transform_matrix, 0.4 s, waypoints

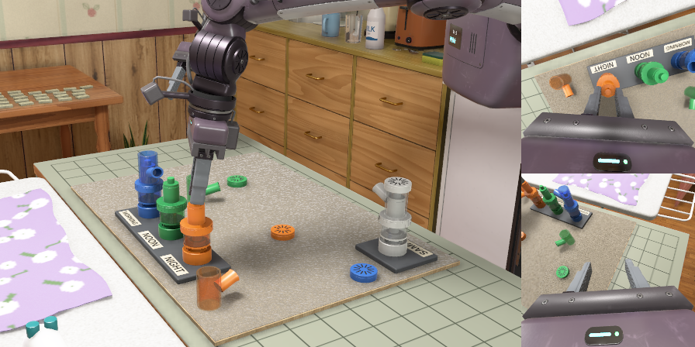R 649 -230 1025, 45 55 -71, 78 -63 0, 58. L 646 241 990, 17 0 -99, 1 -100 0, 24. Base. Camera 689 1191 1371, -14 -93 -35, -99 14 1
right matrix: 0.443 0.778 0.445 0.649 0.549 -0.628 0.552 -0.230 0.709 0.000 -0.705 1.025; gripper: 0.058
left matrix: 0.985 0.014 0.170 0.646 0.014 -1.000 0.004 0.241 0.170 -0.002 -0.985 0.990; gripper: 0.024
base: 0.000 0.000 0.000

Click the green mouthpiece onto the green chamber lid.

left matrix: 0.981 0.028 0.193 0.645 0.028 -1.000 0.005 0.208 0.193 0.000 -0.981 1.007; gripper: 0.051
